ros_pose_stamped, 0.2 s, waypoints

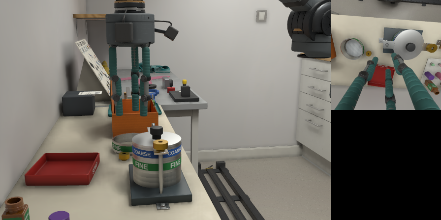R 642 -12 152, 0 0 -100, -73 69 0, 45. Camera 663 745 325, -12 -97 -23, -99 12 -1
pose: {position: {x: 0.6423, y: -0.0123, z: 0.1517}, orientation: {x: -0.395, y: 0.919, z: 0.002, w: 0.001}}
gripper: {position: 0.0454}

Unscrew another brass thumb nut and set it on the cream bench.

pose: {position: {x: 0.6305, y: 0.0243, z: 0.1565}, orientation: {x: 0.033, y: 0.999, z: 0.005, w: 0.000}}
gripper: {position: 0.0458}
